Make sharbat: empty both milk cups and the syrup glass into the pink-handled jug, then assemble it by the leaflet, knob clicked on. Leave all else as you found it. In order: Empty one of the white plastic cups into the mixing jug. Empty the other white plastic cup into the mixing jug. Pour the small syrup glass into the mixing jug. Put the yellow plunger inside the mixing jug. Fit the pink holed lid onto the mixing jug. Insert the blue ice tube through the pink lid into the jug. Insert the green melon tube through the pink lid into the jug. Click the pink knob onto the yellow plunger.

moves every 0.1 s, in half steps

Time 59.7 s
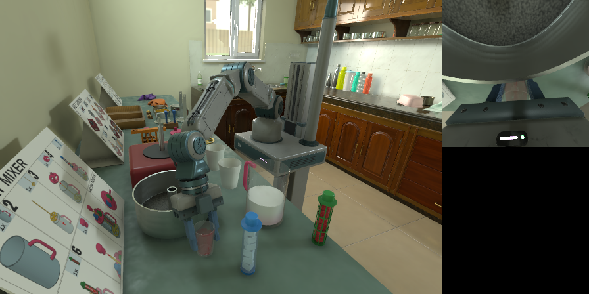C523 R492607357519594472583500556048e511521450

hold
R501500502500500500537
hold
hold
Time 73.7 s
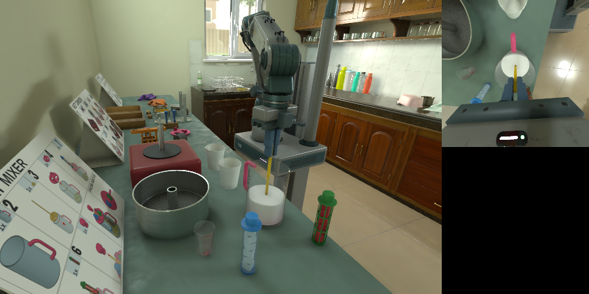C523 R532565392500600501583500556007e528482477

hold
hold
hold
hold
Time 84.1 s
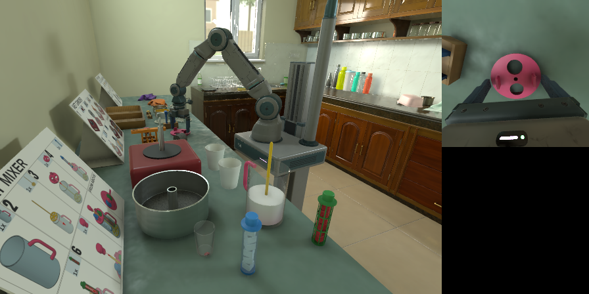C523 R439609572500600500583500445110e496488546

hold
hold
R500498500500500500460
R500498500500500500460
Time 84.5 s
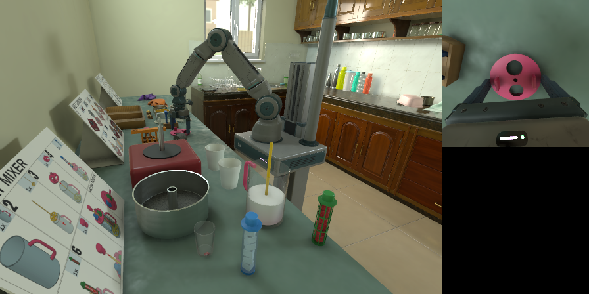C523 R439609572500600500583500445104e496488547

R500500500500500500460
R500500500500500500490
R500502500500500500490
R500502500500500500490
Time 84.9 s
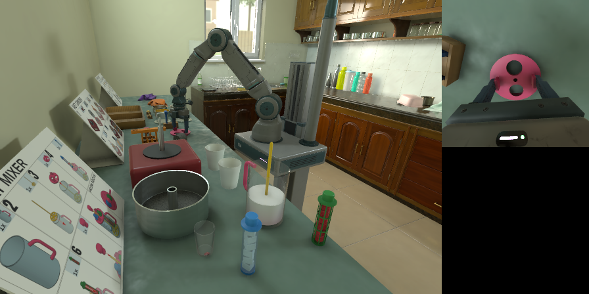C523 R439609572500600500583500445083e496488547

hold
hold
hold
hold
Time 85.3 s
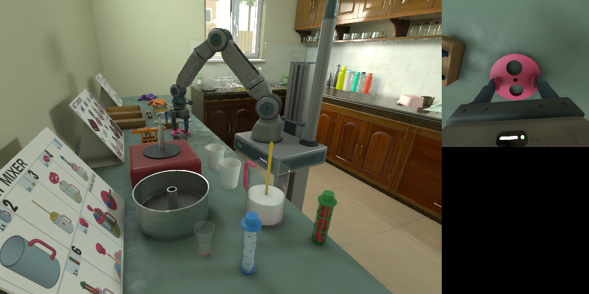C523 R439609572500600500583500445083e496488547

hold
hold
hold
hold
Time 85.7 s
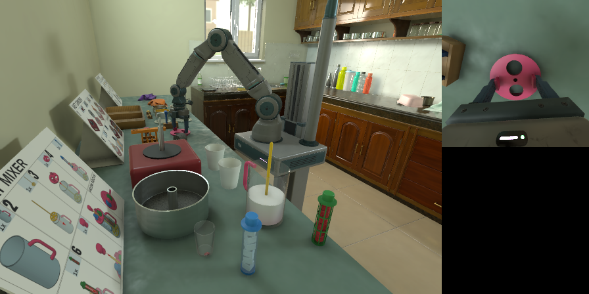C523 R439609572500600500583500445083e496488547

hold
hold
hold
hold
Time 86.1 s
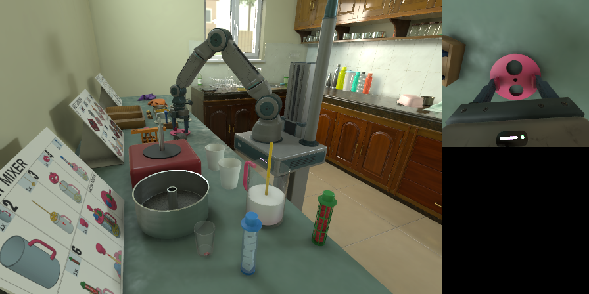C523 R439609572500600500583500445083e496488547

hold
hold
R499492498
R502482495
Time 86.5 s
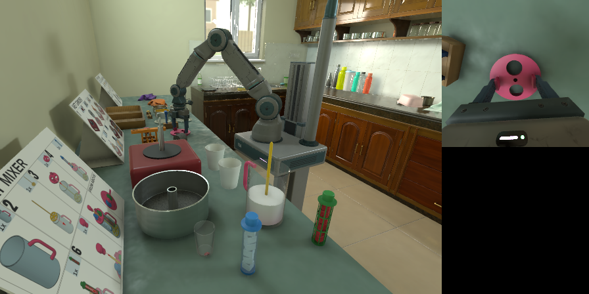C523 R439609572500600500583500445083e496488546

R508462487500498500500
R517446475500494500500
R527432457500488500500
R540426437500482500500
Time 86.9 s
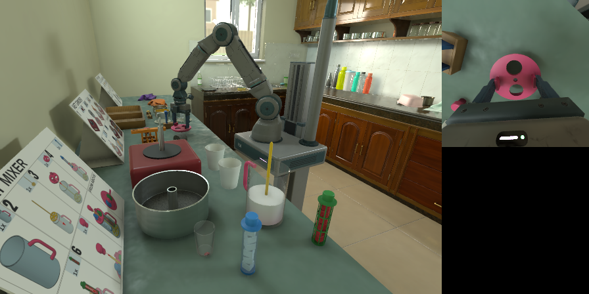C523 R442599567500600500586500449084e503481542

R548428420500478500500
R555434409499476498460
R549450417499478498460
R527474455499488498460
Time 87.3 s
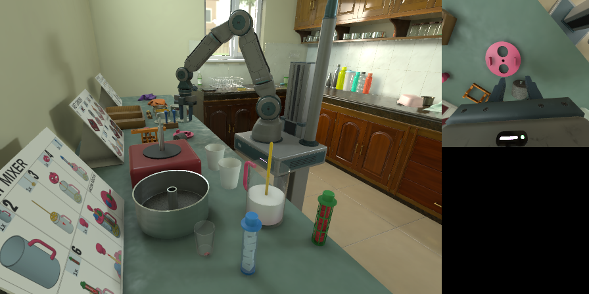C523 R452585550499600500593501463033e520471533

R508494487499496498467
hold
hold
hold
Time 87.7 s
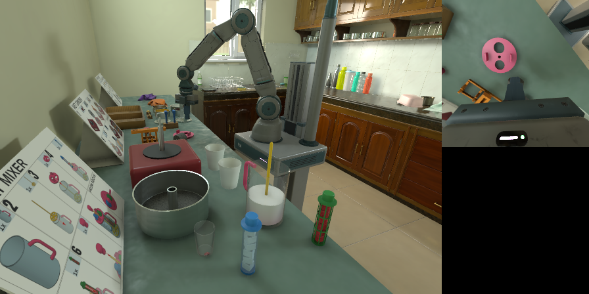C523 R454584548500600500594500465000e521471532

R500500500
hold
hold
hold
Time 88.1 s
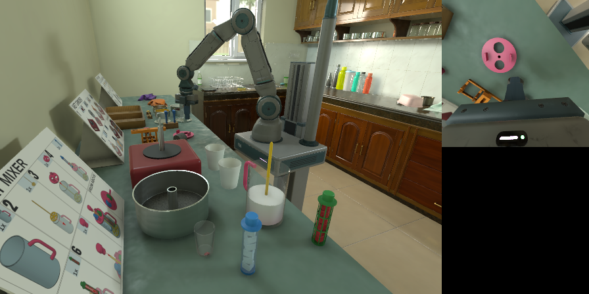C523 R454584548500600500594500465000e521471532

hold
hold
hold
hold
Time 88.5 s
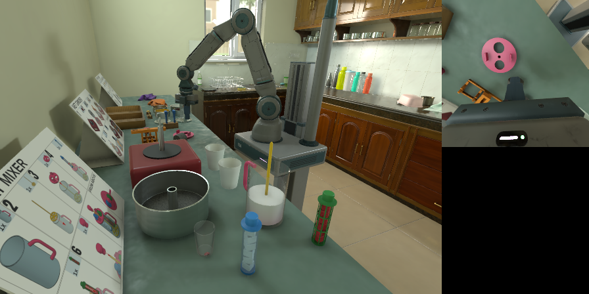C523 R454584548500600500594500465000e521471532

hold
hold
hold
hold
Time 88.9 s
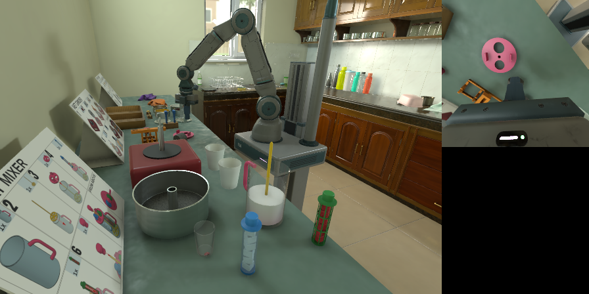C523 R454584548500600500594500465000e521471532

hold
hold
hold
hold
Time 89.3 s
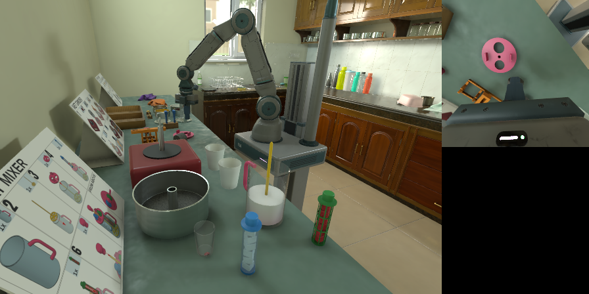C523 R454584548500600500594500465000e521471532

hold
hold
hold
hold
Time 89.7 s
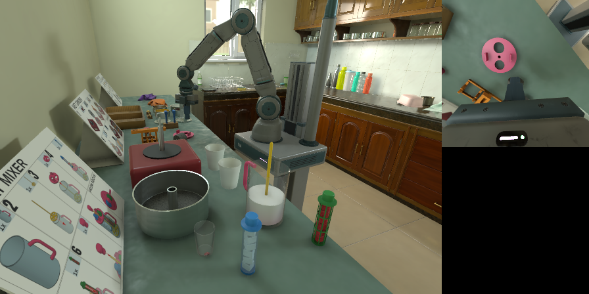C523 R454584548500600500594500465000e521471532

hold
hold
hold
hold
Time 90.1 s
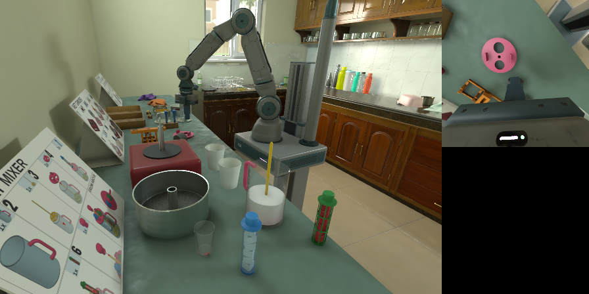C523 R454584548500600500594500465000e521471532

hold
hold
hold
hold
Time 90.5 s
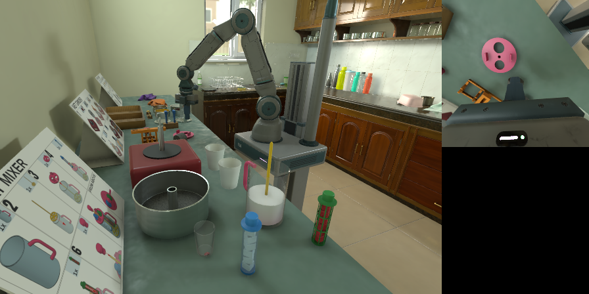C523 R454584548500600500594500465000e521471532

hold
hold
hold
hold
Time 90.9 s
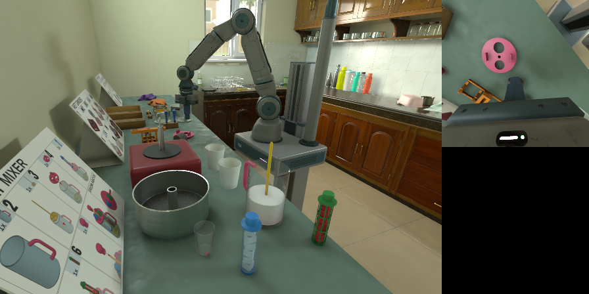C523 R454584548500600500594500465000e521471532

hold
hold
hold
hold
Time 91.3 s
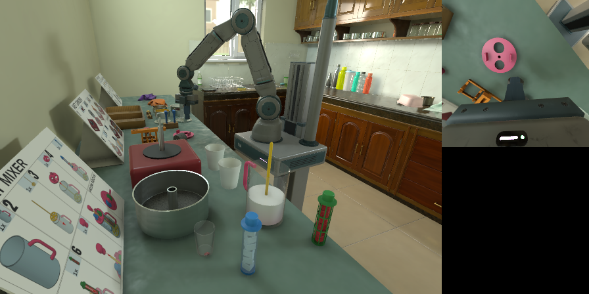C523 R454584548500600500594500465000e521471532

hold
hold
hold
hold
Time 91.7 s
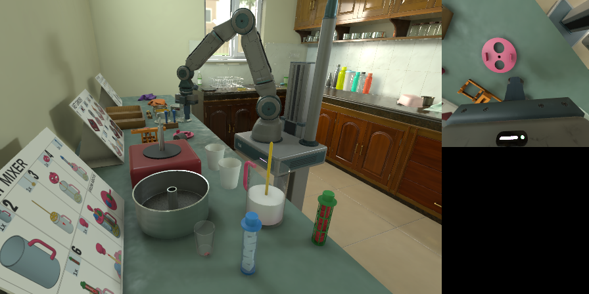C523 R454584548500600500594500465000e521471532

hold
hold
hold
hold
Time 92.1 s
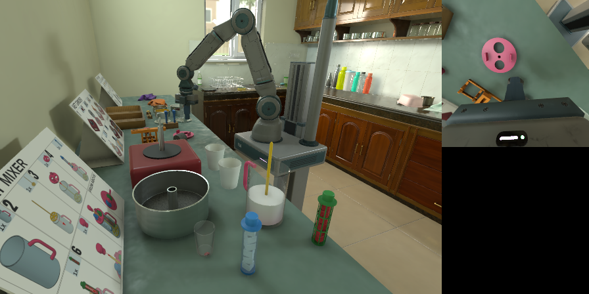C523 R454584548500600500594500465000e521471532

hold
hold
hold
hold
